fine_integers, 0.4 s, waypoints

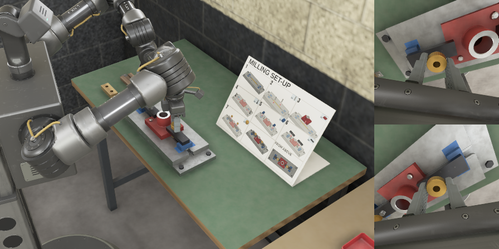R 496 -7 103, 0 0 -100, -11 -99 0, 33. L 456 152 110, 0 0 -100, -30 -96 0, 33. Base. Camera 108 -1228 1163, 26 73 -64, 94 -34 -1
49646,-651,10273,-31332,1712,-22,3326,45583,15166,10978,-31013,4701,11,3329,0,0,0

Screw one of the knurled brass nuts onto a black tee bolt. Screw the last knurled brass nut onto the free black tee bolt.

49668,-589,9379,-31183,3451,-26,0,45548,15169,9440,-30803,5995,0,0,17,0,-1
